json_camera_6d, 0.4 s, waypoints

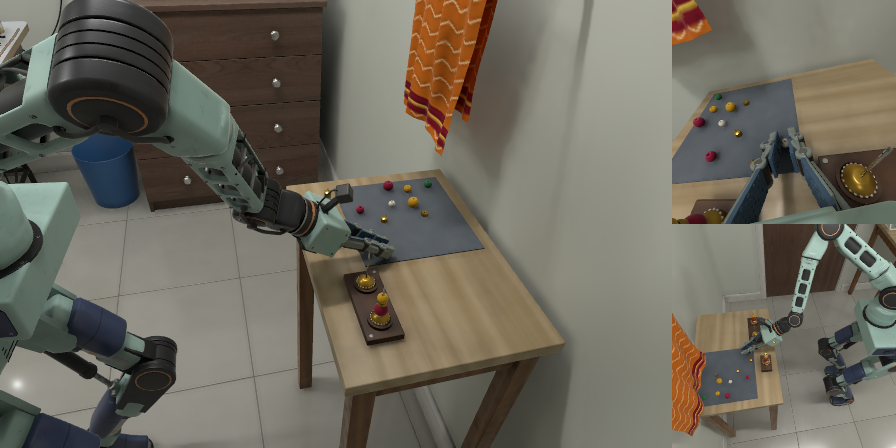R 84 42 920, 74 27 62, 36 61 -71, 14. Base. Camera 653, 5 -76 -65
{"arm": {"position": [0.084, 0.042, 0.920], "rotation": [0.568, -0.745, -0.349, 0.363, 0.608, -0.706], "gripper": 0.014}, "base": [0.000, 0.000, 0.000]}

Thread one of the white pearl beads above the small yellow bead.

{"arm": {"position": [0.083, 0.036, 0.914], "rotation": [0.569, -0.745, -0.349, 0.363, 0.608, -0.706], "gripper": 0.009}, "base": [0.000, 0.000, 0.000]}
